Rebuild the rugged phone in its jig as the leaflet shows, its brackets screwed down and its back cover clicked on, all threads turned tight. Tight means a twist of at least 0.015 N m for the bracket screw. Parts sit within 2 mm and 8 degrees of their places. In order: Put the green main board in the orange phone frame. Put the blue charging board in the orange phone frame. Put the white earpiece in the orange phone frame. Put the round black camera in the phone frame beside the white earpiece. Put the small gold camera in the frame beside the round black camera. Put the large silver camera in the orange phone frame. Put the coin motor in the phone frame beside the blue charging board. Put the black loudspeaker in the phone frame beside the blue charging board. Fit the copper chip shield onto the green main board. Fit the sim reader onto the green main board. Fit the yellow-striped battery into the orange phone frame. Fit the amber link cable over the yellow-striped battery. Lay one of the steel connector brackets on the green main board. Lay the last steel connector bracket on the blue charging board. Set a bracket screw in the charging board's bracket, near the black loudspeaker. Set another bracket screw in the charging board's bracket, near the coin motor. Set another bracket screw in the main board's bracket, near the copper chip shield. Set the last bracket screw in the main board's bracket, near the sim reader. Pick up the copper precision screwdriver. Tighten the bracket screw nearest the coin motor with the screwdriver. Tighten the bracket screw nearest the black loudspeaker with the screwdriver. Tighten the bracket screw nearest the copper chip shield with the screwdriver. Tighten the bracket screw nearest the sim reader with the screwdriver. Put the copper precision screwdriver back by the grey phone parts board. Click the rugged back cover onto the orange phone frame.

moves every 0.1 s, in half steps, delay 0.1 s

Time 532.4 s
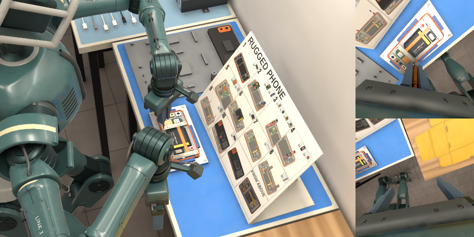C552 R494781407500600500514500401110e456755350 L498824498501600501421501439012e479774570

L500502500500620500500
L500502500500622500500
L500502500500620500500e502488501
L500502500500620500500
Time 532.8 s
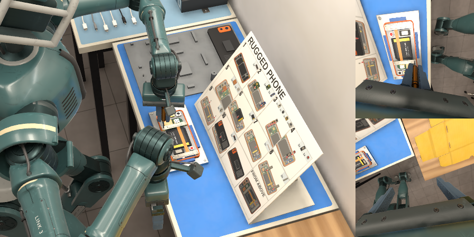C552 R494781407500600500514500401110e456755350 L498824498501600501401501512012e480772570

L500502500500622500500
L500502500499622502500
L500502500499620502500e502486501
L500502500500620500500
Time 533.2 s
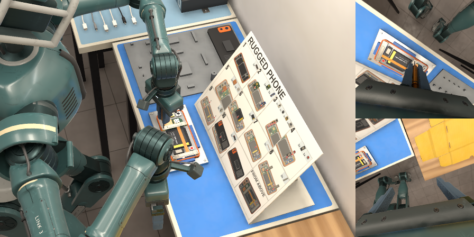C552 R494781407500600500514500401110e456755350 L499824498500600501447500585012e480770571

L500502500500620500500
L500502500500622500500
L500502500500622500500
L500502500500622500500e501486503
